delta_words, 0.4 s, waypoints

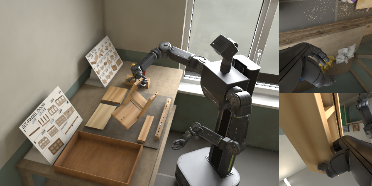R 5 995 1478, -30 -45 -84, 75 44 -50, 9, tips 13 26 104, 21 48 106, 5 48 105, -9 36 47, -18 35 43. L 257 1417 1356, -93 -7 -35, 5 -100 5, 34, tips 13 -16 104, 20 -63 105, 5 -62 105, -8 -34 56, -18 -33 50. Base. Camera 2134, 1 58 81, 100 -2 0

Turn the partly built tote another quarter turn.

R up 2 tipaway 0 close 9t508546467i492469480m498476483r500499500l500500500 L right 0 close 1t500500500i500499500m500500500l500500500 B500500500
